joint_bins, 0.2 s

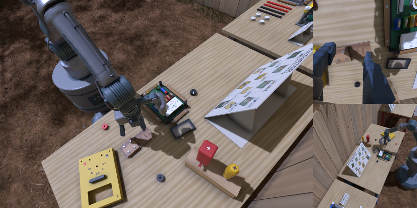R joints -3 30 104 4 44 25, 576 46 77, 4 6 -100, 42 90 7, 72. Torso joints 100. Base. Camera 892 -25 697, -49 25 -84, 62 78 -13

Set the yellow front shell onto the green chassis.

133 128 129 129 129 107 203 128 128 128 128
